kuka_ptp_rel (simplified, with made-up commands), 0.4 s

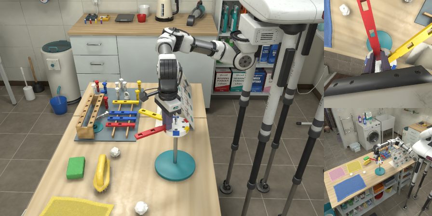R joints 0 108 -87 86 -73 94 64, 634 394 1097, 1 1 -100, 40 -92 0, 17. Torso joints 688. Base. Camera 720 1222 1741, -7 -82 -57, -100 9 -1

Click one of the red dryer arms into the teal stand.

PTP_REL {A1 -0.19, A2 0.63, A3 0.30, A4 -0.40, A5 0.40, A6 0.74, A7 -0.11}
GRIP(31.7)
